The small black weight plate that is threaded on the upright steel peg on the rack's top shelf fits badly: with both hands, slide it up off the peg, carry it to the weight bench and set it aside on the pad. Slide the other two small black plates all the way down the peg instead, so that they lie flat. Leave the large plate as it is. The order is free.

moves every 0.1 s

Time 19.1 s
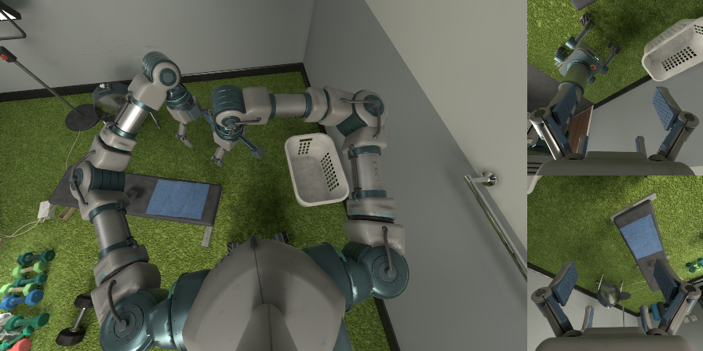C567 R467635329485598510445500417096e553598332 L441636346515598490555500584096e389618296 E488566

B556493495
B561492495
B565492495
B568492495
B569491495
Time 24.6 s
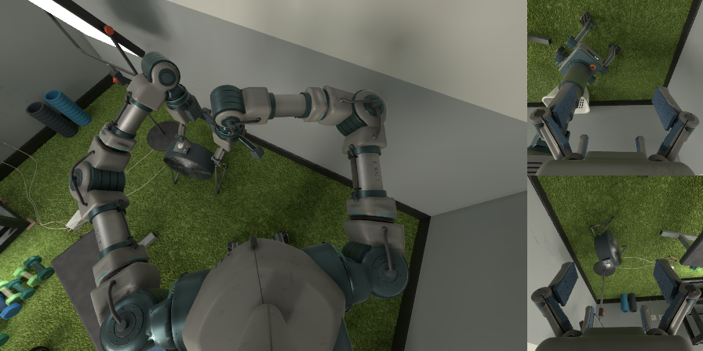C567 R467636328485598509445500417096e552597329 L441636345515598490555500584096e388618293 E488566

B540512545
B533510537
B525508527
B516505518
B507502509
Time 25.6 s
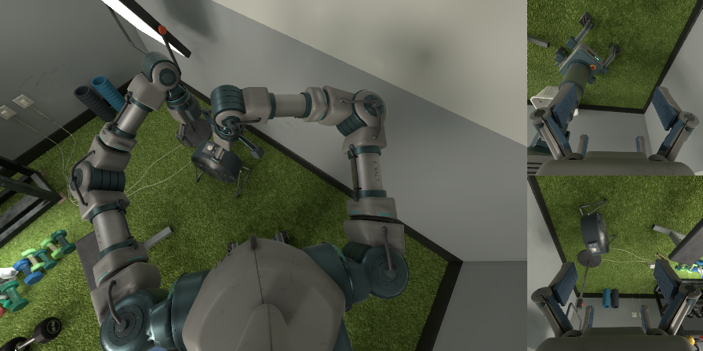C567 R465635329484598510445499416096e545598333 L440635345513599490555501584096e382618295 E488566

B537541520
B541545523
B544547524
B544547524
B543546524
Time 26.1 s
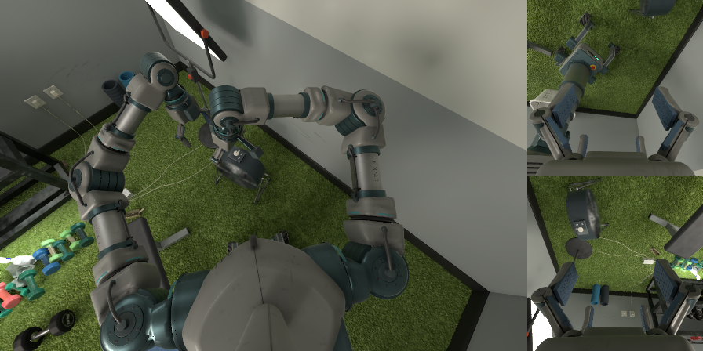C567 R466636328485598510445500417096e551597330 L440636345515598490555500584096e388618294 E488566

B541544523
B538540520
B532535518
B525528514
B518520510
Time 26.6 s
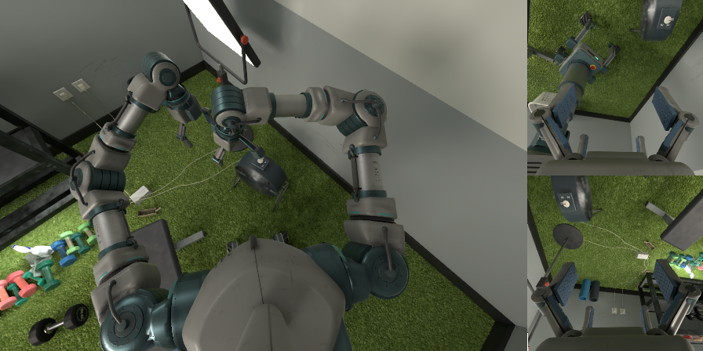C567 R468636328486599510445500417096e555598330 L442636345515598490555500584096e391618294 E488566

B511511506
hold
hold
hold
hold
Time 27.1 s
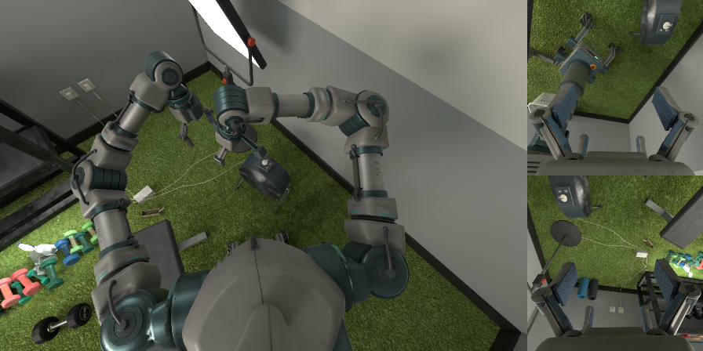C567 R468635329485598510445500417096e554598331 L442636345514598490555500584096e390618295 E488566

hold
hold
hold
hold
hold
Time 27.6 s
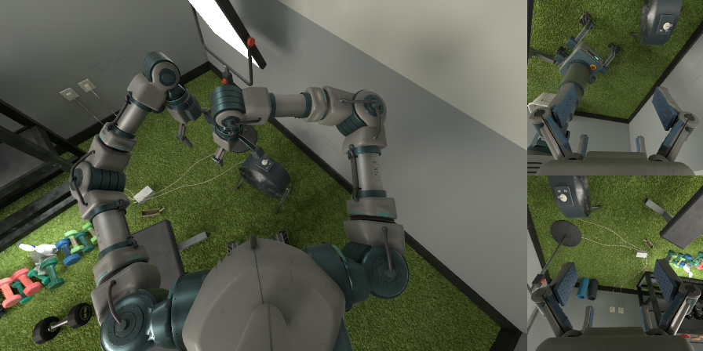C567 R467636329485598510445500417096e552598331 L441636345515598490555500584096e389618294 E488566

hold
B502502499
B507507495
B515516490
B523525484
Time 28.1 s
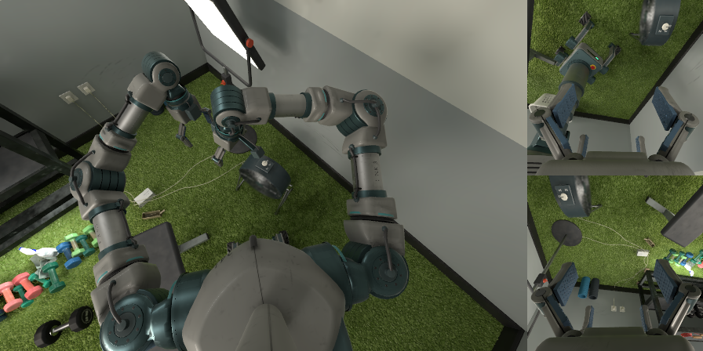C567 R466635329485598510445500416096e550598331 L440635345514599490555500584096e386618295 E488566

B530532479
B537538475
B542542472
B545545470
B546545470
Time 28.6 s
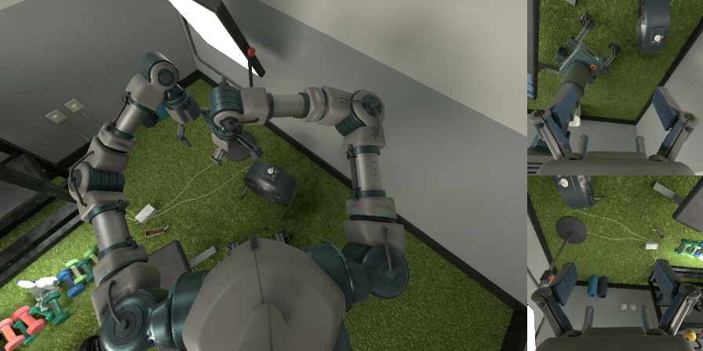C567 R466636329485598510445500416096e551597331 L440636345515598490555500584096e387618294 E488566

B546545470
B543542471
B539539473
B534534477
B527528482
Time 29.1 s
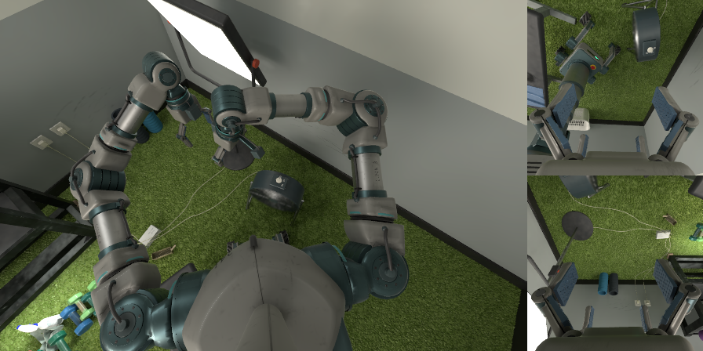C567 R467636329486598510445500417096e554598330 L442636345515598490555500584096e390618294 E488566

B519519488
B511511493
B504504500
B503501510
B506502522
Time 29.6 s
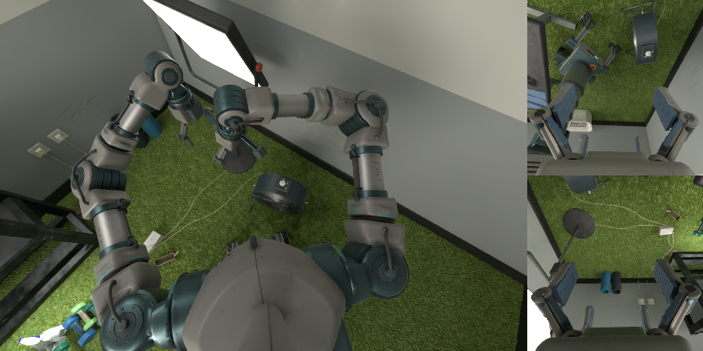C567 R468635329485598510445500417096e555598331 L443636345514598490555500584096e390618295 E488566

B509505534
B513508545
B516510554
B519511563
B521511570
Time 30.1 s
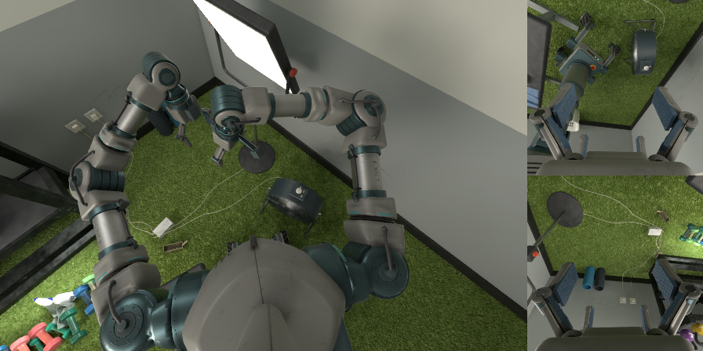C567 R466636329485598510445500416096e551598330 L440636345514598490555500584096e387618294 E488566

B522511574
B522511577
B522511578
B522511576
B522511572
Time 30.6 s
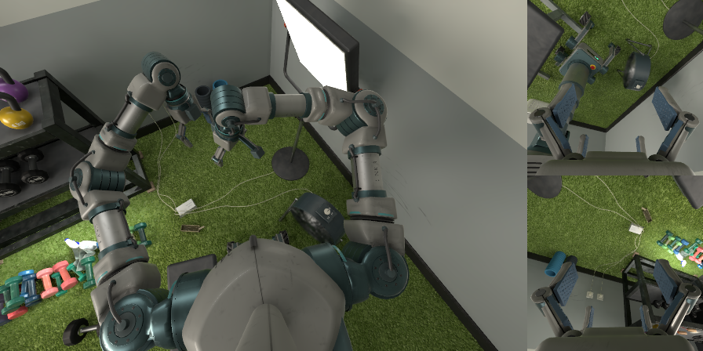C567 R467636329485598510445500417096e552598330 L441636345515598490555500584096e388618294 E488566

B520511567
B517510560
B515508551
B512506540
B509504529
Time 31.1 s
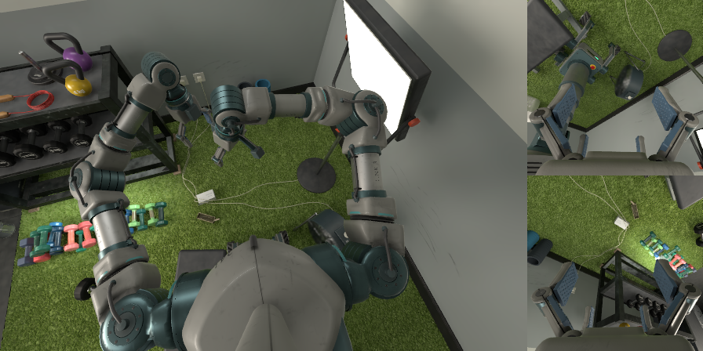C567 R467636328486599510445500417096e553597330 L441636345515598490555500584096e390618294 E488566

B505502517
B504499506
B510495502
B522489504
B534482507
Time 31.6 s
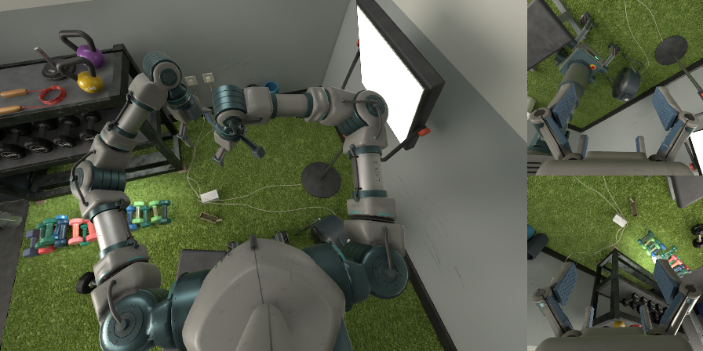C566 R468635330485598510445501416096e554598333 L442635346515598491555500584096e390618297 E488566

B544477510
B551474511
B553474511
B552475511
B546477510
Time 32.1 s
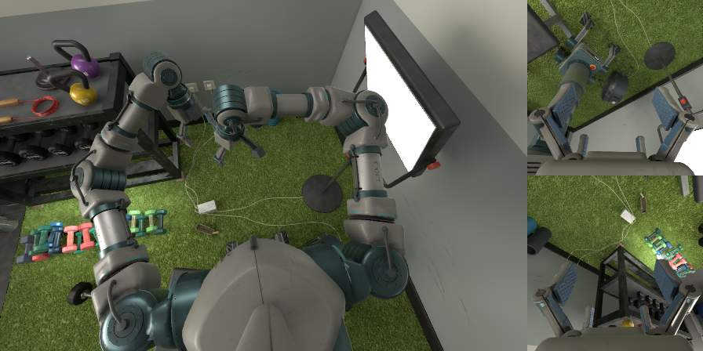C567 R467636329485598509445500417096e552598330 L441636345514598490555501584096e389618294 E488566

B538481508
B526487506
B513494503
hold
hold
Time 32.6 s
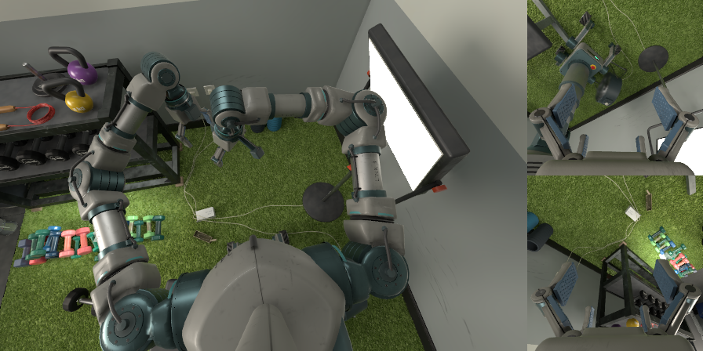C567 R466636328485598509445500416096e550597329 L440636344514598490555501584096e386618293 E488566

hold
hold
hold
hold
hold
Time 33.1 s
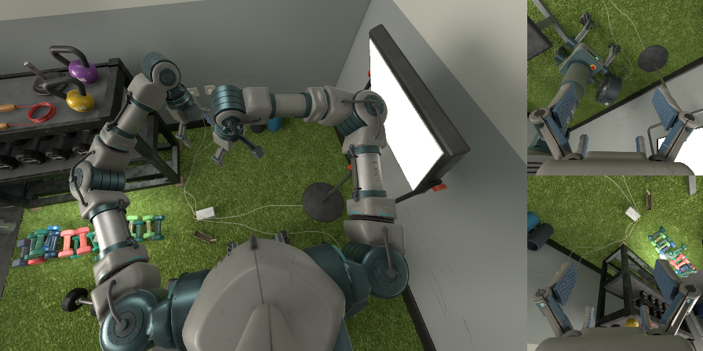C567 R467636329485598510445500417096e552598330 L441636345515598490555500584096e389618294 E488566

hold
hold
R497498506 L497497506e501492501
R493496515 L494496514e502485501
R487493527 L488493527e507474503
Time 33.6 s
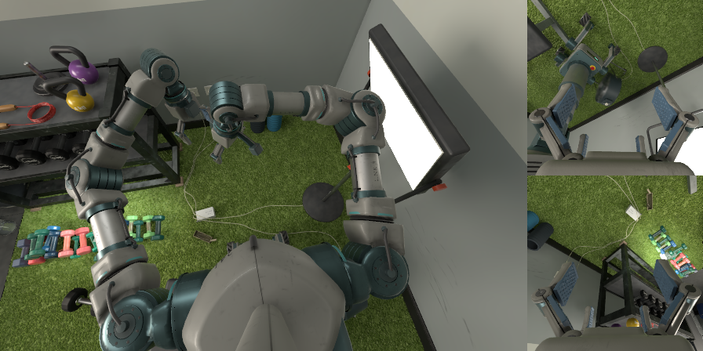C567 R465635332485598510445500416096e551597331 L439635348515598490555500584096e389614295 E488566

R482491537 L483492537e515468507
R479491542 L480490543501500500500
R480492541 L480490542e532474514
R485493532 L485493531
R491494520 L491493519
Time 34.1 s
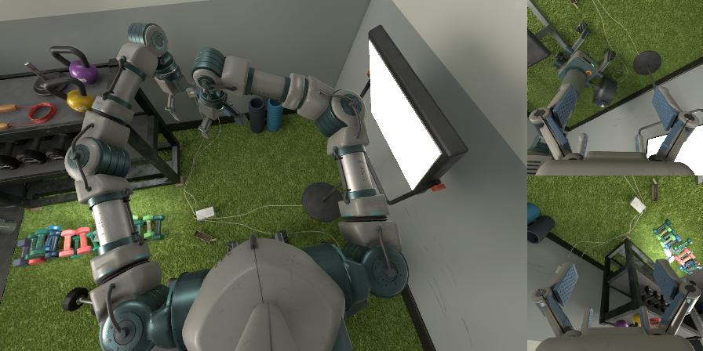C567 R455632352486599509445499416096e539597330 L430632369516598489555501584096e401601300 E488566

R496497508 L497497507
hold
R501498499
L501499498501500501500
R502498499500500500500
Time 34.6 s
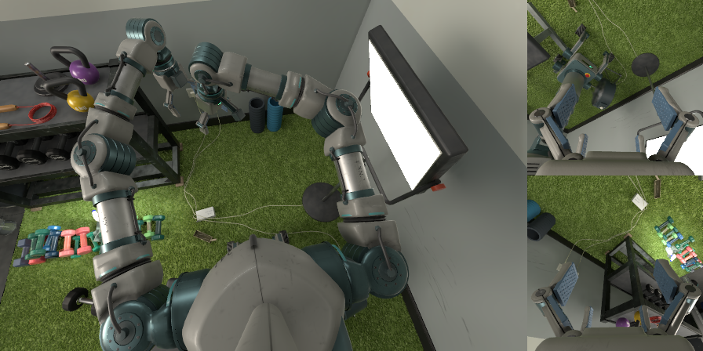C567 R454632355485598510445500416096e537596329 L429632371515598490555500584096e404600301 E488566

hold
hold
hold
L503498498
L503497497
L503497497
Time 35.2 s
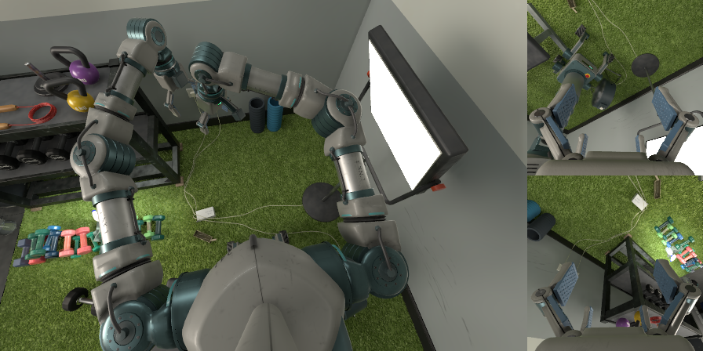C567 R454632355486599509445500416096e537596329 L429632371514599491555500584096e403600301 E488566

hold
hold
B503496501
B511487503
B520475505
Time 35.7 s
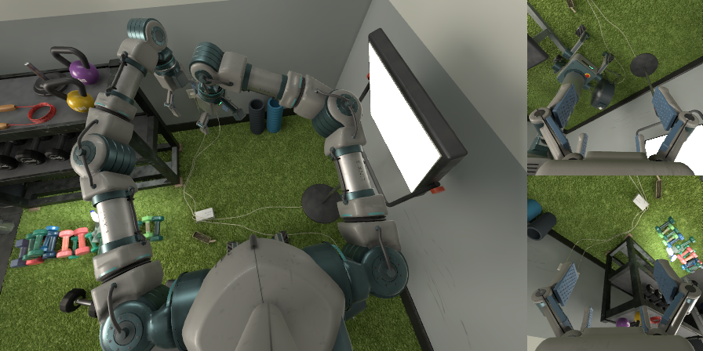C566 R455632356486599510445501416096e539597330 L430631372515598491555499584096e406600302 E488566

B526467507
B526465507
B522472506
R500497495 B512486503
B504498500
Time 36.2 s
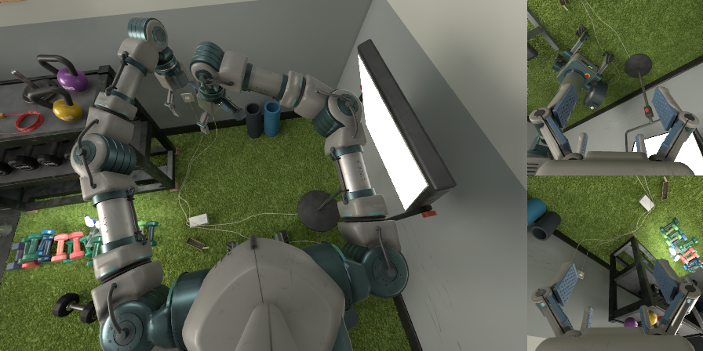C567 R452632354484598509445498416096e532596327 L428631370513599490555501584096e399600298 E488566

B502503499
B503502499
B505500499
B506498498
B508497498
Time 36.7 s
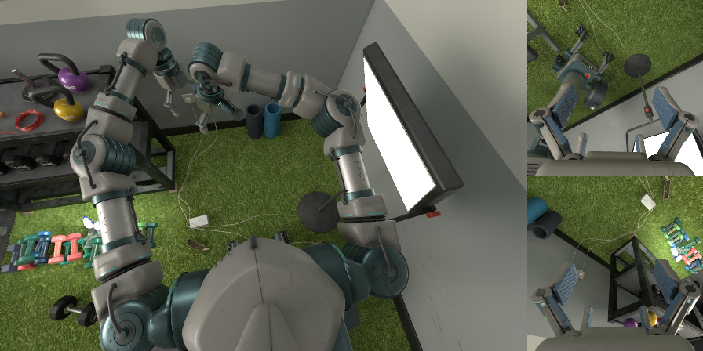C567 R454632355486599510445500417096e538596329 L430632371515598491555500583096e405600300 E488566

B509498498
B510499498
B510500497
B510500497
B510500498
